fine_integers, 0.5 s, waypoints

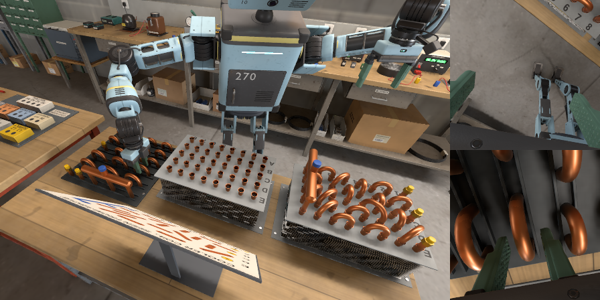R 420 -500 49, 1 1 -100, -93 37 0, 36. L 410 331 439, 0 0 -100, 0 -100 0, 110. Base. Camera 1027 -200 705, -74 6 -67, 4 100 5
42044,-49964,4948,-17557,25962,20,3621,40953,33119,43938,-31389,-14,40,11000,0,0,0

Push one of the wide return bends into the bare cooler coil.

42090,-50009,4470,-17652,25877,-8,21,40932,33126,43950,-31390,-15,36,11000,-13,-13,-1
